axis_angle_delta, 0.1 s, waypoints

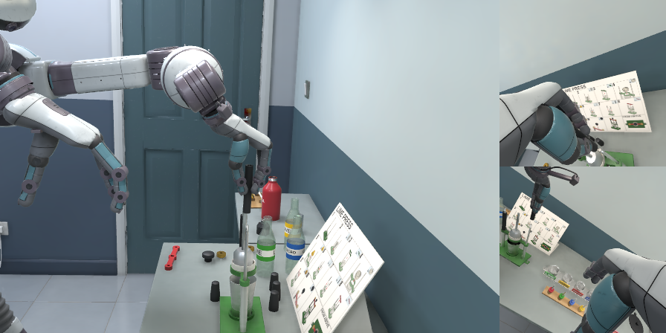R 432 -543 445, 0 0 -100, 100 0 0, 119, tips 21 -14 152, 30 130 154, 6 130 155. L 732 -241 380, 0 0 -100, -86 -50 0, 7, tips 22 -43 153, 30 -70 154, 6 -72 154. Base. Camera 658 -1318 702, 7 97 -25, 100 -6 4

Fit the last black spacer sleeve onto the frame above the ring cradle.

right position: 0.0 0.0 0.0
left position: 0.0 0.0 -1.7; rotation: -0.35 0.53 -0.77 0.5; gripper: 0.0; thumb: 0.1 -1.2 -0.3; index: 0.0 0.5 -0.2; middle: 0.0 0.7 -0.2
base: 0.0 0.0 0.0
